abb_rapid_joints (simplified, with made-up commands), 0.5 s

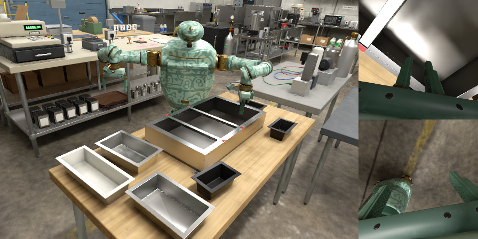R joints 111 77 -76 110 -134 134 163, 471 -414 929, 1 0 -100, 0 -100 0, 110. L joints 118 48 -93 86 -122 116 -97, 599 296 900, 1 0 -100, -99 12 -1, 22. Torso joints 166. Base. Camera 1804 -28 1431, -89 0 -45, -3 100 6
T_ROB_R: MoveAbsJ [110.7,77.4,-75.8,109.5,-133.6,134.1,163.2], v10, fine, tool0;
T_ROB_R: g_MoveTo 110.0;
T_ROB_L: MoveAbsJ [117.5,47.6,-93.2,86.0,-122.0,115.8,-96.7], v10, fine, tool0;
T_ROB_L: g_MoveTo 22.3;
Set_torso [165.7];
Set_base [0.0,0.0,0.0];

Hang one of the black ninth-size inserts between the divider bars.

T_ROB_R: MoveAbsJ [110.7,77.4,-75.9,109.6,-133.6,134.1,163.2], v10, fine, tool0;
T_ROB_L: MoveAbsJ [118.3,56.7,-94.4,81.0,-124.2,117.6,-89.5], v200, fine, tool0;
